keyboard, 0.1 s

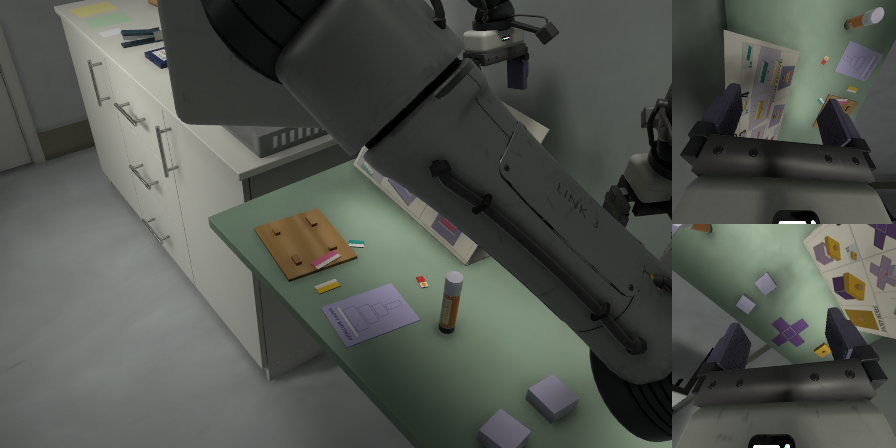R 394 484 613, 3 99 15, 99 -5 11, 94. L 279 485 1002, 14 96 -24, -84 -1 -54, 94. Base. Camera 825, 0 62 79, 100 0 0

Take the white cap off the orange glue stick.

L> a4 f9 s12 k4
